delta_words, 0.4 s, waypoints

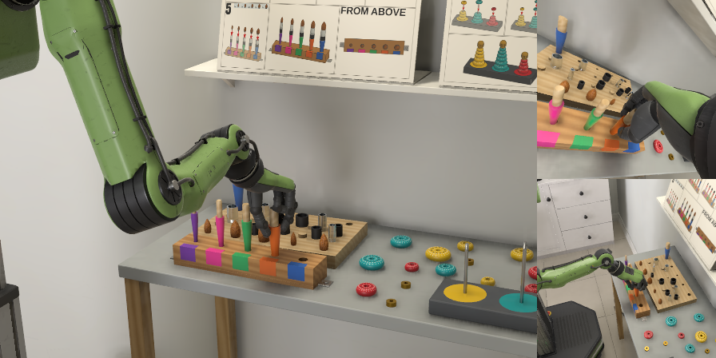R -11 607 1553, 7 100 7, 72 -10 69, 21, tips 15 30 124, 24 65 125, 6 65 125, -10 43 56. Base. Camera 707, -1 31 95, 100 3 0

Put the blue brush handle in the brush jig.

R up 31 away 1 cw 2 open 9t500495500i500504500m500504500r500499506 B500500500
